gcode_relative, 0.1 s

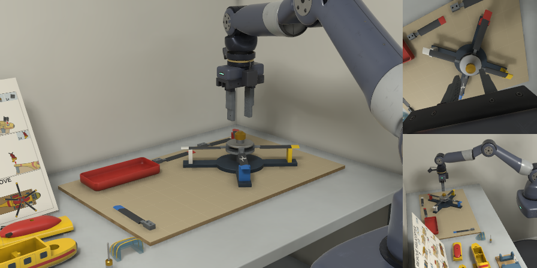R 697 -119 143, 0 0 -100, 3 -100 0, 42. Base. Camera -384 719 533, 79 -53 -31, -56 -83 -1

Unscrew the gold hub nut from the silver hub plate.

G91 G1 X-0.6 Y0.0 Z0.1
